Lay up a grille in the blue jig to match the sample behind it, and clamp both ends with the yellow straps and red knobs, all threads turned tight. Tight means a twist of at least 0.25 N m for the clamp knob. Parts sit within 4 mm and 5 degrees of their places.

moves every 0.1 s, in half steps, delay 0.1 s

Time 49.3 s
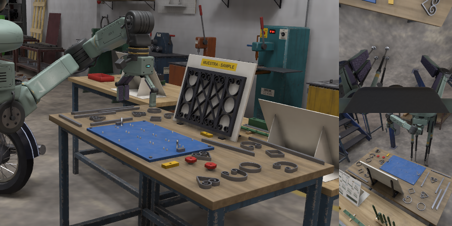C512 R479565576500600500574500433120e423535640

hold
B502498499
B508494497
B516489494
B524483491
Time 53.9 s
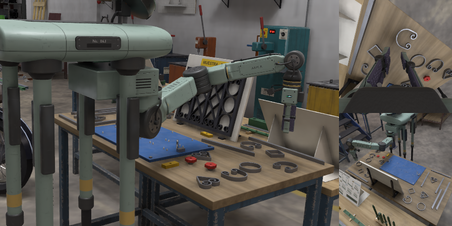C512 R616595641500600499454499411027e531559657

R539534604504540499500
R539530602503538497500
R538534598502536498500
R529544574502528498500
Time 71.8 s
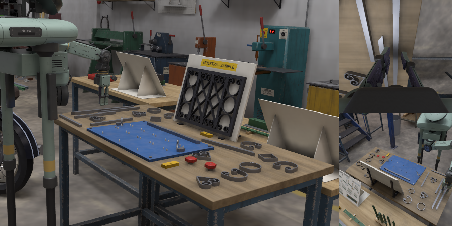C512 R414616824500600500439500579028e356536757

R500530502e507504505
R500526500e505504503
R500522500e503504503
R500514500e500502502
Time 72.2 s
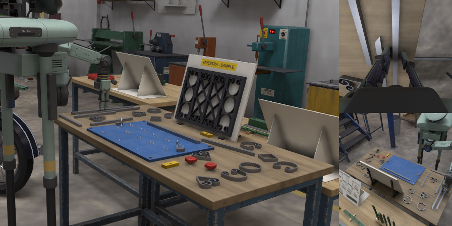C512 R414621824500600500439500579028e357537758

R500508500e500502502
hold
hold
hold
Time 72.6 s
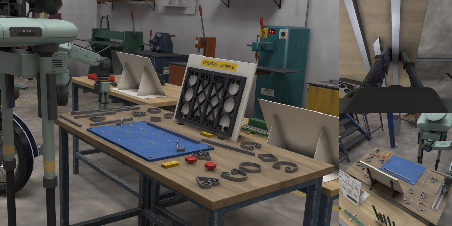C512 R414623824500600500439500579028e357538758

R500500500500500500472
hold
hold
hold
hold
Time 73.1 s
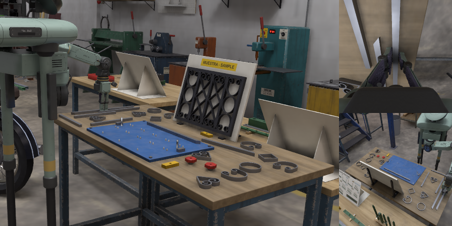C512 R414623824500600500439500579014e357538758

hold
hold
hold
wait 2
R500482500
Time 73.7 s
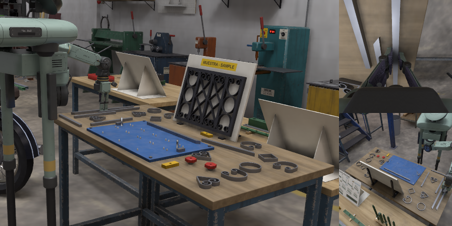C512 R414623824500600500439500579014e357538758

R502462498500506500500e493496495
R508438490500536500500e475514497
R514428479500566500500e460536503
R522438462500580498500e457554508
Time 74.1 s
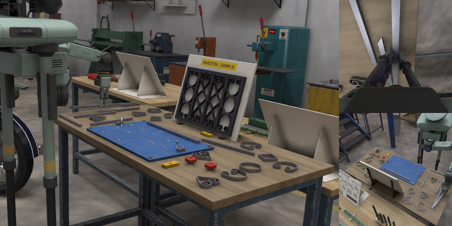C512 R415612822499600500462500593014e352541758

R529456446500584498500e465552508
R532474440500584500500e478530503
R533486437500584500500e487512499
R531494438498584500500e492508500
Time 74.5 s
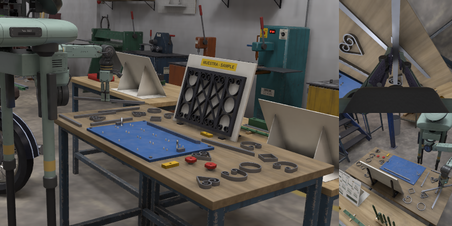C512 R422606809500600501526499597014e347548758

R531496438498586498500e494510501
R532496440498586498500e497512503
R528498441498584500500e499514504
R526496441498582500500e499512504
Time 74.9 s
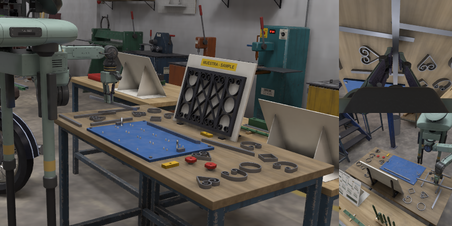C512 R428606796499600500580500560014e346551759

R528496441498586498500e501514506
R526496441498586498500e504516507
R524498441500584500500e506518509
R524498441500584500500e507502505
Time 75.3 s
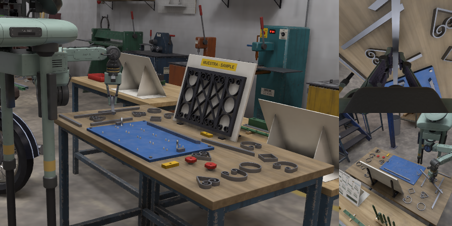C512 R433606783500600501600500498014e346554761

R522496442498584500500e511496504
R522494444498584500500e514508509
R522496442498584500500e515518513
R523498439498586500500e520518514
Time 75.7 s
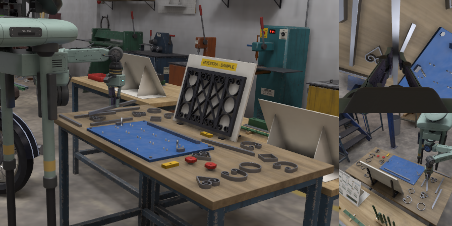C512 R438606771500600500578500437014e349556762

R521498440498584500500e521516514
R521496438498584500500e524518515
R521496436500584500500e528520516
R521498436500586500500e532518515
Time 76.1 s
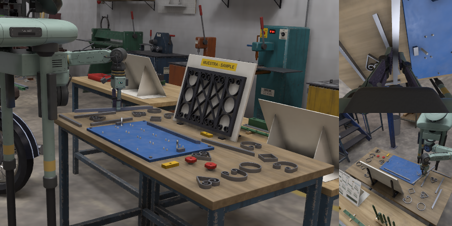C512 R443606757500600501524501403014e354560765

R520498434498586500500e531494510
R520496432498584500500e532478505
R521494428500584500500e539490510
R520496426500584500500e550506513
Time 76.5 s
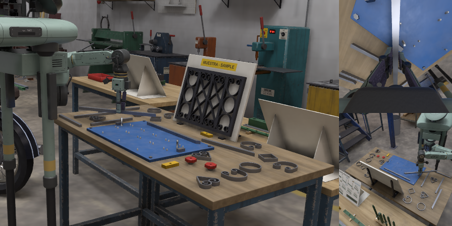C512 R447606742500600501459501409014e362559768

R521498420498580500500e559512516
R522498407498560500500e571500513
R524496394500538500500e584484508
R525496382500518500500e597470501
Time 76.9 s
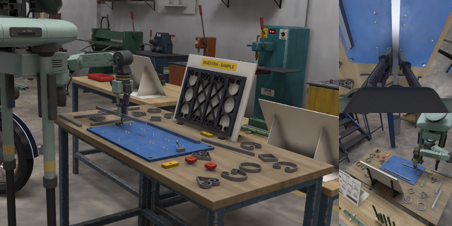C512 R452606722500600500422500438014e377559770

R524496376e607460491
R519496375500500500500e619468484
R519498373
R517504375
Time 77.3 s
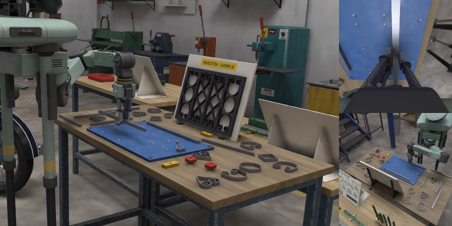C512 R457606695500600501420501440014e403551767

R514512386
R509526412e599510466
R506536445e573536480
R503534475e537530492
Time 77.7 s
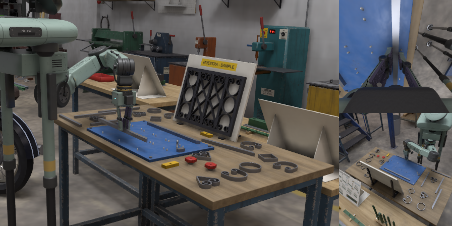C512 R459612675500600501420500440014e424552759

R500524492e514512497
R500510498e504504499
hold
hold
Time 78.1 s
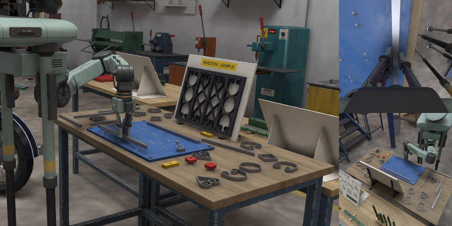C512 R459616674500600500420500440014e426554759

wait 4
R500498500
R500502500
R498506498
R498508498
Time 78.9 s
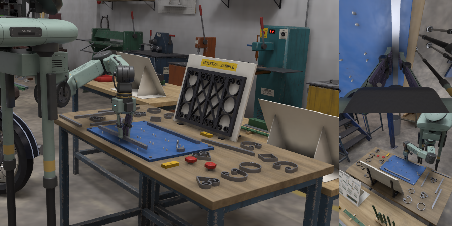C512 R459617674500600500420500439014e426554759

R500508500
R500506500
R500506500
R500506500
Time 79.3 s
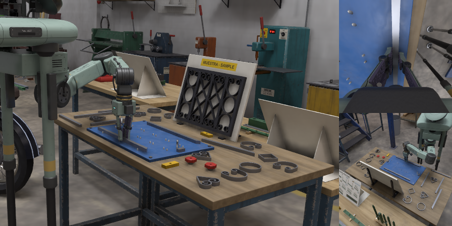C512 R459619674500600500420500439014e427555759

R500504500
hold
hold
R500496500500500500500
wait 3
R500500500500500500510
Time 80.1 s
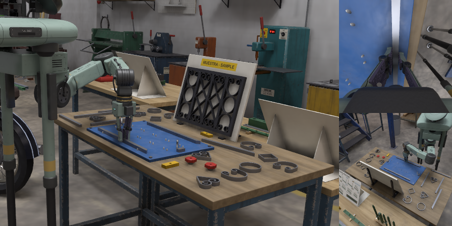C512 R459620674500600500420500439014e427555759

R500500500500500500507
hold
hold
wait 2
R500482500
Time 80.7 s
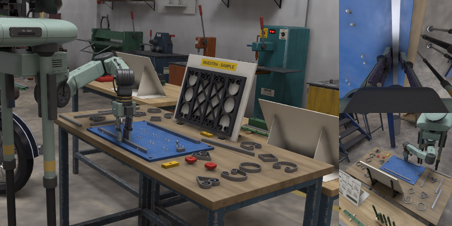C512 R459620674500600500420500439021e427555759

R500464502500498500500
R501452514500490500500
R502450534500478500500
R502458571500462500500
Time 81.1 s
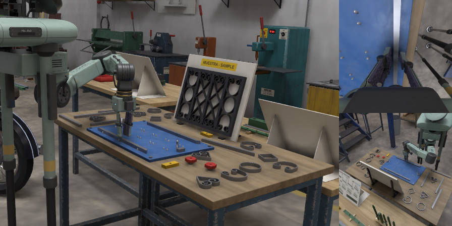C512 R459612676500600500424500435021e422552760

R501474604500450500500e392496538
R495488624500442500500e373504538
R489496627500438500500e373510528
R481500627500434500500e372508516
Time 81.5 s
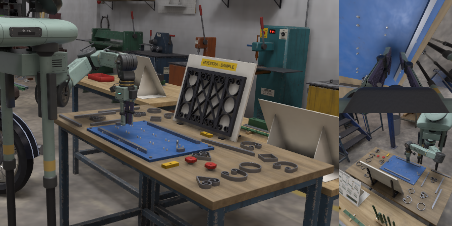C512 R458607699500600500453500412021e396553768

R475500626502434502500
R466500624502434502500
R459502622502432500500
R451502620502432500500e389506482
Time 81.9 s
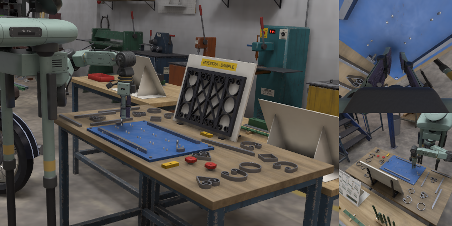C512 R452607726500600499502499400021e370556769

R444502619502436502500e398498474
R439504614502438502500e406506472
R438510606502444500500e415510470
R448524581500456500500e437510475
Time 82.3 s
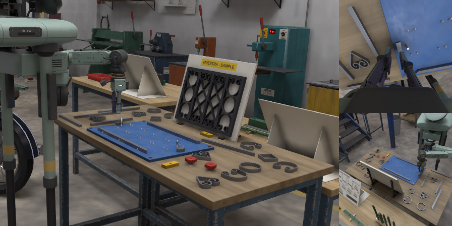C512 R440607751500600500548500412021e349558763

R463532553500468502500e462510484
R481530527502480502500e482512494
R494522510502490500500e493508497
R498512502e498502498
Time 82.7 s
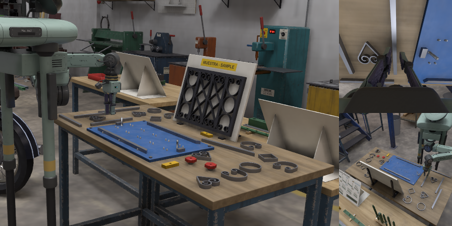C512 R434613762500600499565499424021e343560760

hold
hold
hold
hold
R500510500500500502507
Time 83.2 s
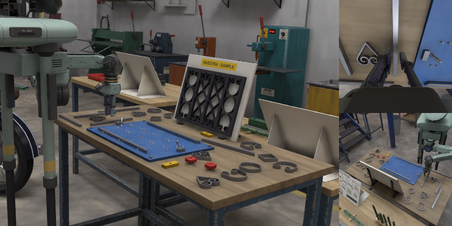C512 R433614762500600500566500425021e343560760

R500520500
R500528500
R500530500
R500528500
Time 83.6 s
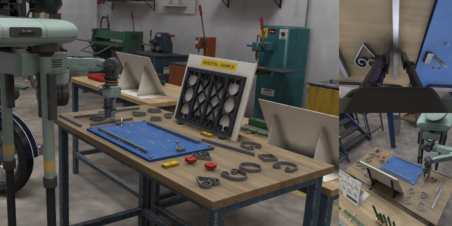C512 R433620762499600500566500425028e343563761

R500522500
R500516500
hold
R500502498
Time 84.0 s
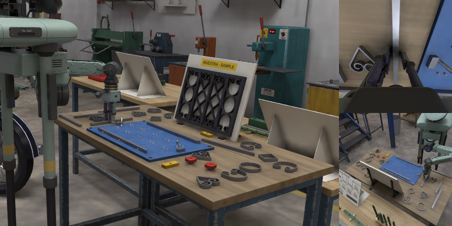C512 R433623762500600500566500425028e343565761

hold
R500500500
hold
R500500500500500500472
hold
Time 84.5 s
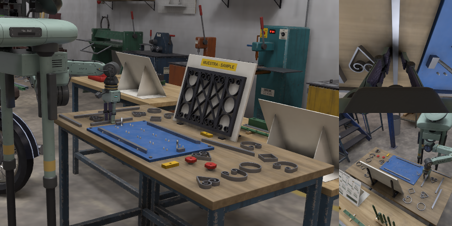C512 R433623762500600500566500425027e343565761

hold
hold
hold
hold
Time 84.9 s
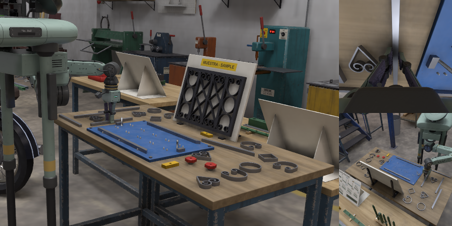C512 R433623762500600500566500425014e343565761

hold
hold
R500482500
R502462498
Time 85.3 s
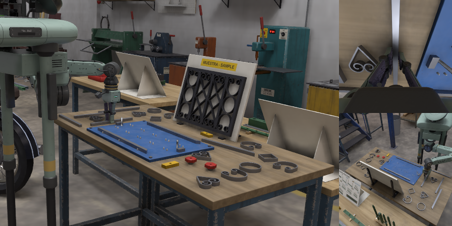C512 R433622762500600500566500425014e343564761

R508440490
R518430478502502500500e516460500
R533438454e534456507
R548456430502502498500e550462511
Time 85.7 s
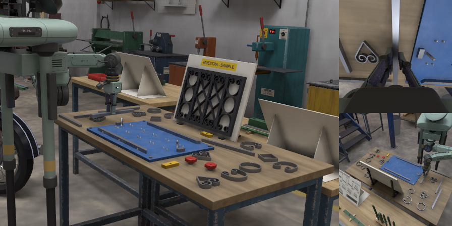C512 R437609756500600501565501424014e347557762

R561476413502504498500e567466518
R568490401500506498500e584468520
R570496398500504498500e594468518
R570500398501504496500e604478516
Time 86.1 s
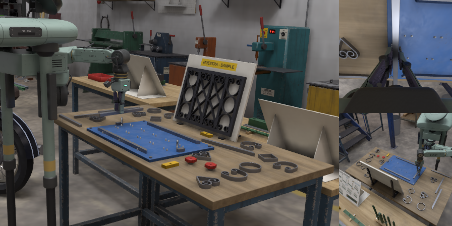C512 R451606736501600502563501422014e366549765

R569506403501504496500e615508520
R564514408e616512513
R548524430500502498500e589506503
R531532454e557504500
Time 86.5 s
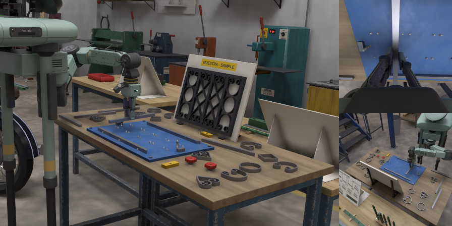C512 R464609717502600503561501421014e389549768

R514528480500502498500e523510503
R503522493500502498500e507508503
R500512498e498504502
hold
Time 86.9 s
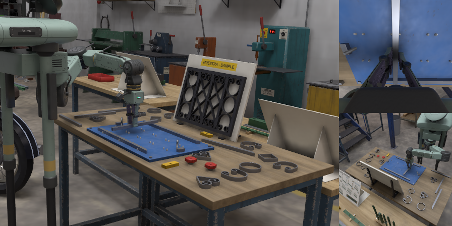C512 R466615714503600502561500420014e392551768

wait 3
R500498502
R500502502
R500504500
R500506500
